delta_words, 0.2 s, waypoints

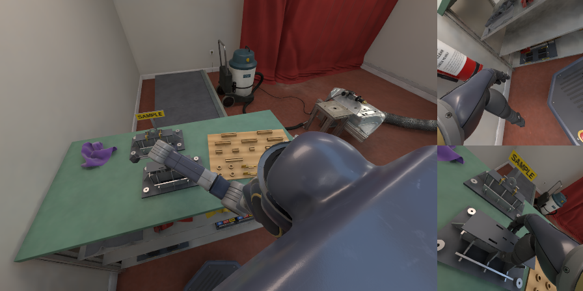R -238 622 448, -1 100 0, -26 0 96, 52, tips 15 13 124, 24 80 125, 7 80 126, -10 42 56, -22 42 51. L -234 989 -228, 0 100 0, 70 0 -71, 96, tips 15 12 123, 21 -106 124, 4 -106 125, -13 -107 122, -28 -104 102. Base. Head -45 48. Camera 1605, 0 74 67, 100 0 0

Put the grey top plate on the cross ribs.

R up 1 tipaway 0 close 15t502530494i499485498m499484496r500500500l500500500 L right 0 B500500500
